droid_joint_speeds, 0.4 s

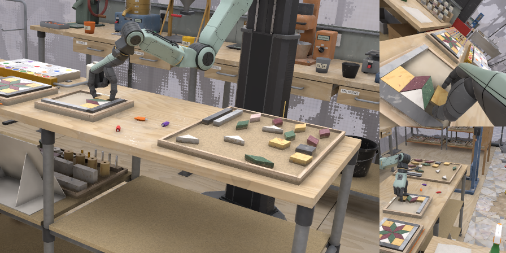R joints 8 30 84 -28 -96 56, 689 -169 44, -3 8 -100, 32 -94 -9, 35, tips 20 19 149, 19 94 150, 8 52 85, -13 49 75. Torso joints 664. Base. Camera 1836 1290 535, -71 -63 -31, -68 73 8

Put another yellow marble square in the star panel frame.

[0.05, 0.04, 0.03, 0.22, -0.20, -0.04, 0.70, 0.000, 0.003, 0.000, 0.000, 0.000, 0.000, 0.000, 0.000, 0.007, 0.000, 0.000, 0.006, 0.000, 0.000, 0.000, 0.000]
